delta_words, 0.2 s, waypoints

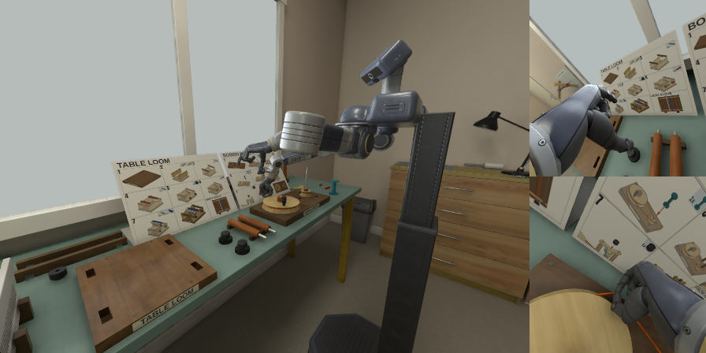R 17 385 1133, 19 97 -17, -72 26 64, 0, tips 18 40 108, 19 51 109, 7 45 63, -10 43 55, -22 42 51. L -67 138 820, -38 91 16, 91 40 -12, 57, tips 15 2 124, 15 -96 125, 6 -44 74, -10 -40 66, -22 -39 60. Base. Camera 438, 0 21 98, 100 0 0

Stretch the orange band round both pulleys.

R right 28 down 1 away 20 tipaway 1 cw 8t504525480i505479481m500500501r500500500l500500501 L right 0 tipaway 0 open 1t500500501i500500500m500500499r500500500l500500500 B500500500
